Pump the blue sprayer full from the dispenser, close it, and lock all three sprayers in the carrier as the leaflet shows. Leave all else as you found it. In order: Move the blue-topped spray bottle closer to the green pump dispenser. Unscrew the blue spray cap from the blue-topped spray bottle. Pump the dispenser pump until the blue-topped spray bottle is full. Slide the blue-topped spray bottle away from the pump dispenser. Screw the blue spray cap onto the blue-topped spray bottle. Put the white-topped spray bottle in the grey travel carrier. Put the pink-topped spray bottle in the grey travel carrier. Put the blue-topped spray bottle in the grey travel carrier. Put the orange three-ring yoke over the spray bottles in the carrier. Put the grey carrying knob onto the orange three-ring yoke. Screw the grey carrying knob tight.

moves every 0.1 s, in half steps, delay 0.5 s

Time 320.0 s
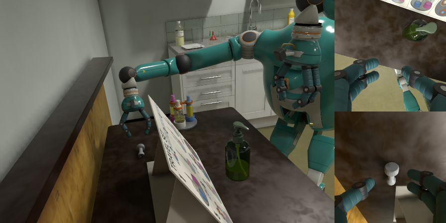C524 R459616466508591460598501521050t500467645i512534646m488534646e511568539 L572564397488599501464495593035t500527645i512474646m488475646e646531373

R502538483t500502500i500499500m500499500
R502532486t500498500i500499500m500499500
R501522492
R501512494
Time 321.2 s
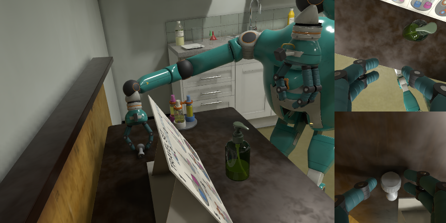C524 R460629461506591460599501516041t500470645i512529646m488529646e512573535 L572564397488599501464495593035t500527645i512474646m488475646e646531373

Rt500512495i500494497m500492497
hold
Rt500512496i500492498m500490497
Rm500489497
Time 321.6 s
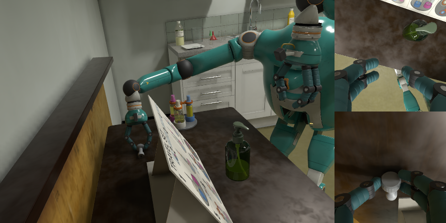C524 R460628461506591460599501516026t500478646i512520647m488521647e512573536 L572564397488599501464495593035t500527645i512474646m488475646e646531373

hold
Ri500492498
hold
R500498500
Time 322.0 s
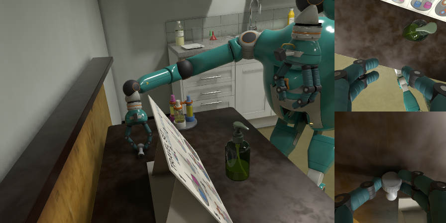C524 R460628461506591460599501516025t500480645i512521646m488522646e512573536 L572564397488599501464495593035t500527645i512474646m488475646e646531373

R500488500
R500476500
R502458503498494504500
R508444507496486505500
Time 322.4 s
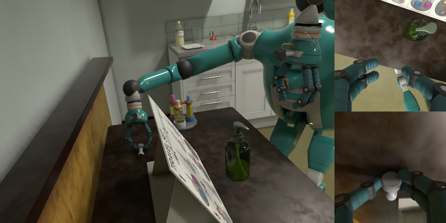C524 R460629461506591460599501516024t500480645i512520646m488522646e512573536 L572564397488599501464495593035t500527645i512474646m488475646e646531373

R517432515493470510500
R524422522488454517500
R533422533484436525500
R540426540480424530500
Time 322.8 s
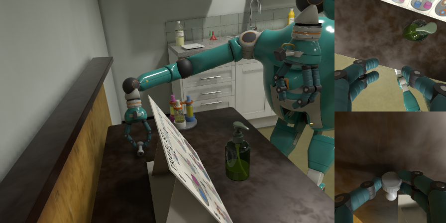C524 R461623461505591459598502518024t500480645i512520646m488522646e511571537 L572564396488599501464495593035t500527645i512474646m488475646e646531373

R544432544478418534500
R544438544475418537500
R544444544474418538500
R544448547472420542500e520496563
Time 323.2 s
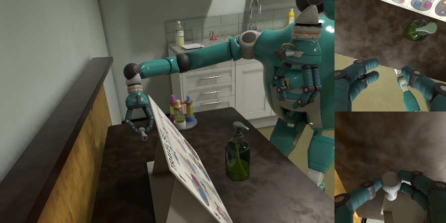C524 R465608466508588454587517547024t500480645i512520646m488522646e511566548 L572564397488599501464494593035t500527645i512474646m488475646e646531373

R544454547471422545500e523496563
R543460550470424546500e526494563
R542466548468426547500e529502558
R543470550465426550500
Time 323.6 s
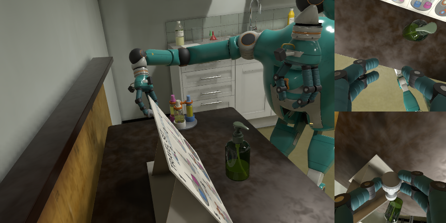C524 R475594476515582445537547580024t500480645i512520646m488522646e514562563 L572564397488599501464494593035t500527645i512474646m488475646e646531373

R545478552466428551500
R545484552465430552500
R543488553463434554500e536560538
R544494554461436555500
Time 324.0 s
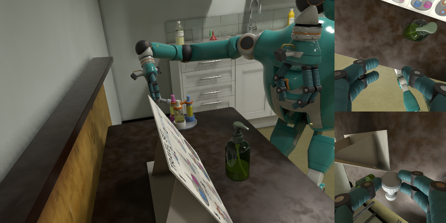C524 R484585486521574436474567569024t500480645i512520646m488522646e520562577 L572564397488599501464494593035t500527645i512474646m488475646e646531373

R544500557460438556500
R543504556458440557500
R539508551462448552500
R533508543467456546500
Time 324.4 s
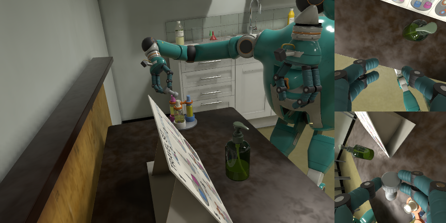C524 R494580498528565429423559524024t500480645i512520646m488522646e527569588 L572564397488599501464494593035t500527645i512474646m488475646e646531373

R523508530476468534500
R515506519484480522500
R507502510493490510500
hold
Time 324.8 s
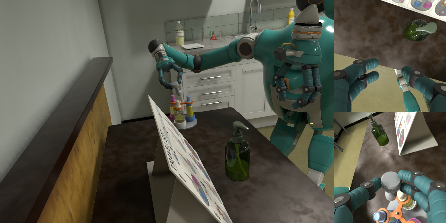C524 R503580510534555424406522474024t500480645i512520646m488522646e536585592 L572564397488599501464494593035t500527645i512474646m488475646e646531373

hold
hold
R497504502500498500500
R495508506498498501500
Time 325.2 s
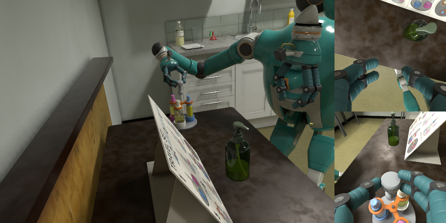C524 R507581515537551422410500457024t500480645i512520646m488522646e540591592 L572564397488599501464495593035t500527645i512474646m488475646e646531373

R494514512495500504500
R494518515495502504500
R494522512497500502500
R495524506
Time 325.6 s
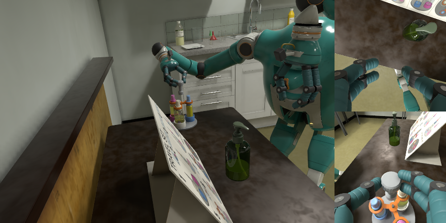C524 R506582515537551423410500457024t500480645i512520646m488522646e539591592 L572564397488599501464495593035t500527645i512474646m488475646e646531373

R497520502
R500512500
R500506500
hold
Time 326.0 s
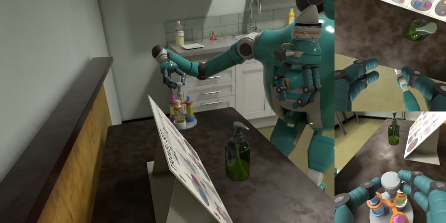C524 R505585517536549421410496457024t500480645i512520646m488522646e542594592 L572564397488599501464495593035t500527645i512474646m488475646e646531373

hold
hold
hold
R500502500
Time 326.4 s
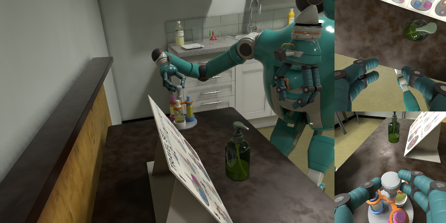C524 R505588518536549421410496457024t500480645i512520646m488522646e542595592 L572564397488599501464495593035t500527645i512474646m488475646e646531373

R500504500
R500508500
R500510500
R500510500
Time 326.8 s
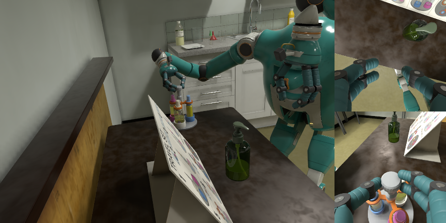C524 R505588518536549421410496457024t500480645i512520646m488522646e542595592 L572564397488599501464495593035t500527645i512474646m488475646e646531373

R500508500
R500506500
hold
hold
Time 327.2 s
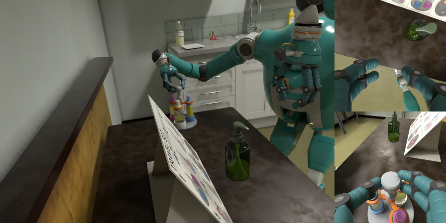C524 R505590518536549421410496457024t500480645i512520646m488522646e543596592 L572564397488599501464495593035t500527645i512474646m488475646e646531373

Rt500508497i500495498m500491497
Rt500503499i500498499m500497499
Rt500499500i500501500m500501500
Rt500498500i500502500m500502500
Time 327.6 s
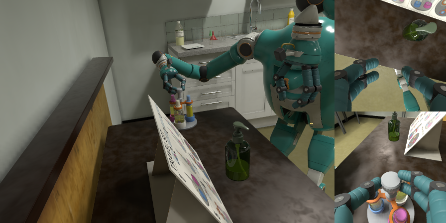C524 R505591518536549421410496457024t500479645i512520646m488521646e543596592 L572564397488599501464495593035t500527645i512474646m488475646e646531373

Rt500497500i500504500m500504500
Rt500496500i500505500m500504500
Rt500492500i500509500m500506500
Ri500506500m500505500
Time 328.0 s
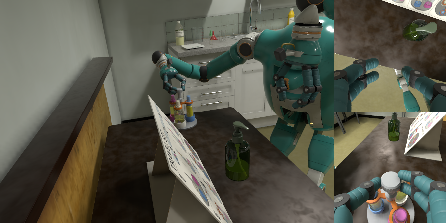C524 R505591518536549421410496457026t500478645i512520646m488522646e543596592 L572564397488599501464495593035t500527645i512474646m488475646e646531373

hold
Ri500502500
hold
Ri500501501
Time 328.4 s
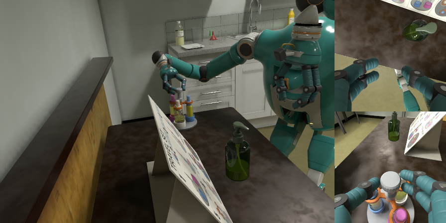C524 R505591518536549421410496457035t500474645i512526646m488526646e543596592 L572564397488599501464495593035t500527645i512474646m488475646e646531373

R498496501
R498484507
R494470512
R494460515504500505500t500503500i500497500m500497500
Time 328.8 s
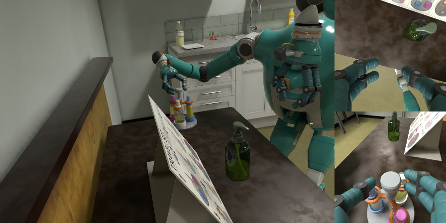C524 R505591518536549421410496457044t500469645i512530646m488530647e543596592 L572564397488599501464495593035t500527645i512474646m488475646e646531373

R494458515506498508500t500502500m500498500
R496468508513496513500t500503500m500497500
R498480501518494517500t500499500i500499500m500499500
R499490496523492520500t500500501e484448515
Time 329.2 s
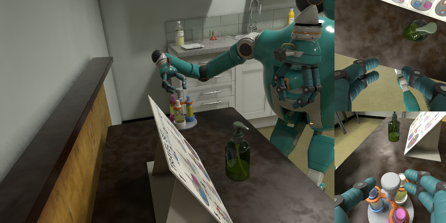C524 R504588519536549421410496457044t500469645i512531647m488530647e542594592 L572564397488599501464495593035t500527645i512474646m488475646e646531373

R501496494524490522500m500501500e487438520
R504496492523490520500
R504496492523490520500
R504498492523490520500
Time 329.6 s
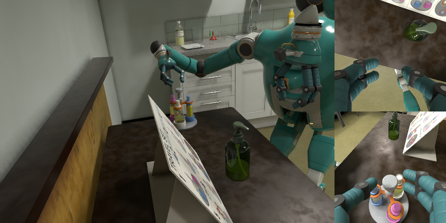C524 R503581521533559427412492454039t500471645i512528647m488527646e539587593 L572564397488599501464495593035t500527645i512474646m488475646e646531373

R502498493525490519500
R502498493525490519500
R503496490525488519500
R503496490525488519500
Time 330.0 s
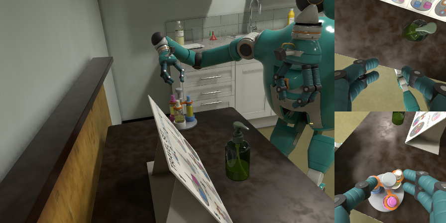C524 R503581520527576441417487446040t500471646i512528647m488528646e535576596 L572564397488599501464495593035t500527645i512474646m488475646e646531373

R503498490526488518500
R504498492525488516500
R504498492525488516500
R503498490525488513500
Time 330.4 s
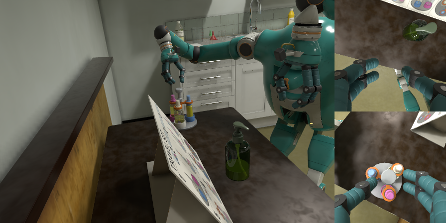C524 R504581519520588458424486437040t500471646i512528647m488528646e532566595 L572564397488599501464495593035t500527645i512474646m488475646e646531373

R503498490525486513500
R503498490524486515500
R502498493521488511500
R501498494516492508500
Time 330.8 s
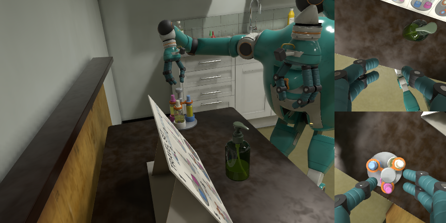C524 R504581517510597477432490428040t500471646i512528647m488528646e529553592 L572564397488599501464495593035t500527645i512474646m488475646e646531373

R502498496509496506500
R500498497505498504500
R499500498
hold
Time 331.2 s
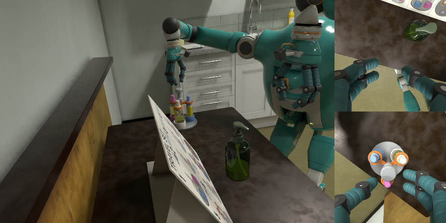C524 R505581516502600496440498420040t500471646i512528647m488528646e530532588 L572564397488599501464495593035t500527645i512474646m488475646e646531373

hold
R501508502500498500500t500501500i500499500m500499500
R504522505500496500500m500500501
R505536504m500498500e485546514
